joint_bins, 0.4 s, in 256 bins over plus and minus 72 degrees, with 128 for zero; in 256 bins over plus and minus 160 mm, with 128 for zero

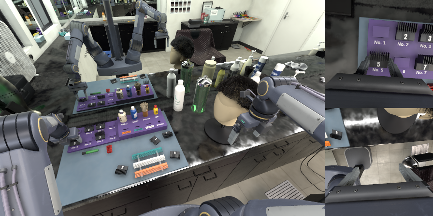R joints 2 -15 -21 107 -24 80 -21, 261 -419 244, 0 0 -100, 0 -100 0, 110. L joints -13 49 -40 80 21 39 -28, 604 312 38, 27 0 -96, -1 -100 0, 49. Torso joints 582. Base. Camera 52 -25 682, 71 -22 -67, -29 -96 0

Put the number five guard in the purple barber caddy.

128 128 128 128 128 128 128 255 128 128 128 128 128 128 128 149 128 128 128 128
